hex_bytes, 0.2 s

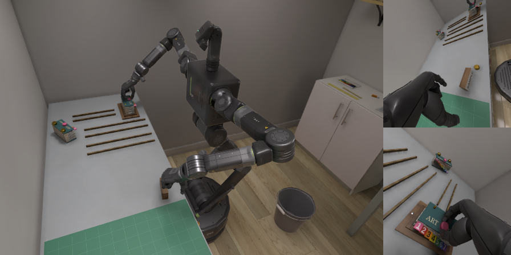R -372 892 1467, 0 100 0, -92 0 -38, 16, tips 14 29 125, 24 59 125, 6 60 125, -10 43 56, -22 42 51. L -27 844 684, 0 100 0, 89 0 -46, 52, tips 15 -1 124, 15 -93 125, 6 -44 74, -9 -40 66, -21 -39 60. Base. Camera 1811, 4 61 80, 100 -6 0

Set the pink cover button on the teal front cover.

7FB8047FF800800800FC9800800800800800800800800800800800800800800800800800800800800800741800800800800800800800800800800800800800800800800800800
